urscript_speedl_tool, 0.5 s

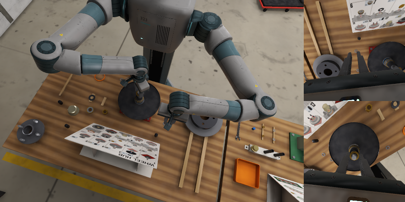R -17 881 428, 0 100 0, -48 0 88, 34. L 137 842 247, 0 100 0, -96 0 29, 20. Base. Camera 1044, 6 92 39, 100 -6 0

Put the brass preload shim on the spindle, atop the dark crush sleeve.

speedl(in_tool([0.000, 0.000, 0.013, 0.00, 0.00, 0.00]), a=5) # right
rq_move(254) # right
speedl(in_tool([0.000, 0.000, 0.000, 0.00, 0.00, 0.00]), a=5) # left
rq_move(216) # left
set_base([0.000, 0.000, 0.000])
